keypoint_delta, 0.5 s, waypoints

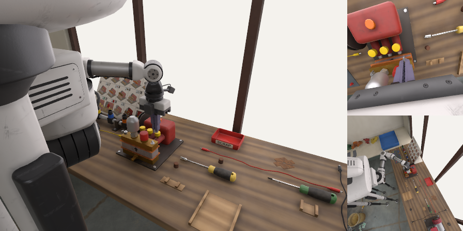R -71 419 694, 0 100 1, 86 0 -52, 3. Base. Camera 567, 0 47 88, 100 0 0

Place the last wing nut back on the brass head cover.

R486511463504501497497501502 B500500500
